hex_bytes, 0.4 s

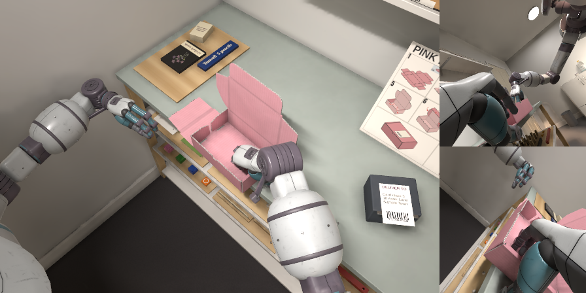R 38 952 549, 20 97 14, -70 4 72, 80, tips 21 8 153, 30 108 155, 5 109 155. L -301 951 719, 69 55 -46, -45 83 31, 25, tips 22 -35 153, 30 -80 155, 6 -81 154. Base. Camera 1780, -6 82 56, 100 7 0

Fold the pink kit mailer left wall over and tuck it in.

71584888A80080080052A8008008007F77ED7FA800800800800800800800800800C98800800800800800800800800800800800800
